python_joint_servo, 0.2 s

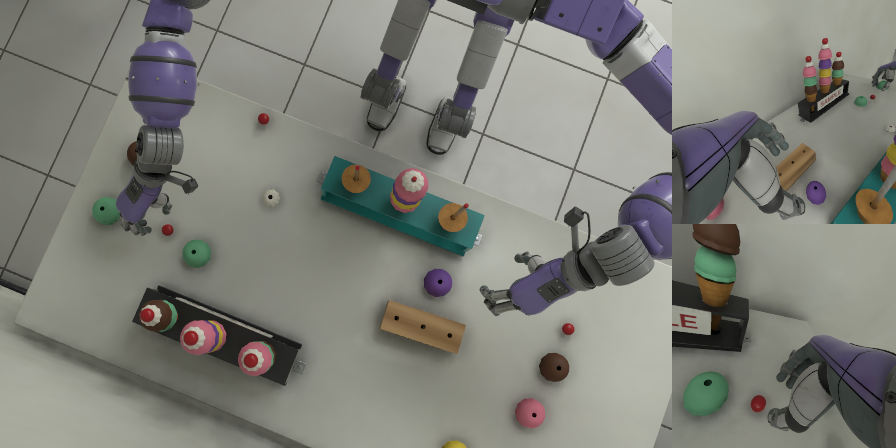R joints 100 59 -84 77 53 -47 66, 637 -402 810, 9 15 -99, 86 -51 0, 36, tips 15 21 124, 24 72 125, 6 72 125, -10 40 66. L joints 94 70 -47 104 97 -69 16, 517 249 1011, -13 -33 -93, -93 36 0, 65, tips 15 -7 125, 24 -87 125, 6 -88 125, -10 -40 66. Torso joints 373. Base. Camera 695 16 2256, -12 -5 -99, -37 93 0
right.servo_j([1.737, 1.038, -1.460, 1.337, 0.932, -0.823, 1.144])
right.gripper.move(0.036)
right.move_thumb(0.015, 0.021, 0.124)
right.move_index(0.024, 0.072, 0.125)
right.move_middle(0.006, 0.072, 0.125)
right.move_ring(-0.010, 0.040, 0.066)
left.servo_j([1.636, 1.215, -0.818, 1.820, 1.687, -1.209, 0.288])
left.gripper.move(0.065)
left.move_thumb(0.015, -0.007, 0.125)
left.move_index(0.024, -0.087, 0.125)
left.move_middle(0.006, -0.088, 0.125)
left.move_ring(-0.010, -0.040, 0.066)
torso.move(0.373)
base.move(0.000, 0.000, 0.000)

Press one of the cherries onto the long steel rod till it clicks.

right.servo_j([1.737, 1.038, -1.461, 1.337, 0.931, -0.823, 1.145])
right.move_index(0.024, 0.073, 0.125)
right.move_middle(0.006, 0.071, 0.125)
right.move_ring(-0.010, 0.040, 0.067)
left.servo_j([1.535, 1.279, -0.817, 1.750, 1.674, -1.083, 0.307])
left.gripper.move(0.066)
